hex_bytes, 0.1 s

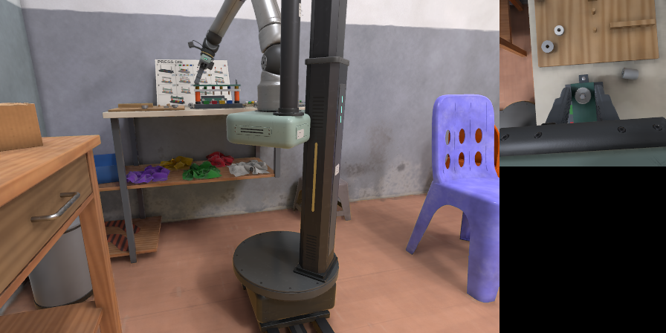R -257 -55 1416, -41 91 -10, -23 0 97, 35. Base. Camera 876, 0 26 97, 100 1 0

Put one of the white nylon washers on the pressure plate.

80E7FF7DD800800800AEA800800800
